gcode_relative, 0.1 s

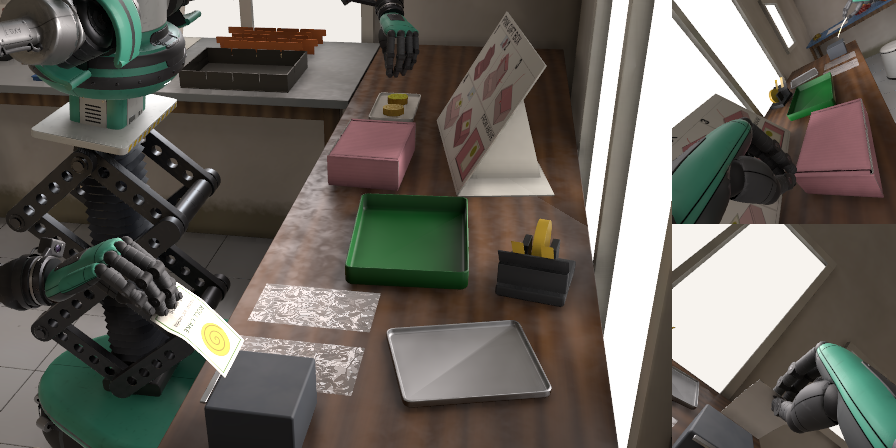R 371 -686 943, 85 -1 -53, 53 8 85, 0, tips 15 39 124, 20 52 125, 4 51 125, -12 47 121, -28 49 109. L 509 319 922, 3 -37 -93, -42 84 -35, 0, tips 14 -41 124, 21 -51 126, 4 -51 125, -12 -51 121, -27 -53 109. Base. Camera 740 -1482 1481, -18 87 -46, 98 19 -2

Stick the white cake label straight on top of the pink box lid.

T1 G91 G1 X1.9 Y10.9 Z2.1 A0.5 B-1.7 C-0.3 S0.0
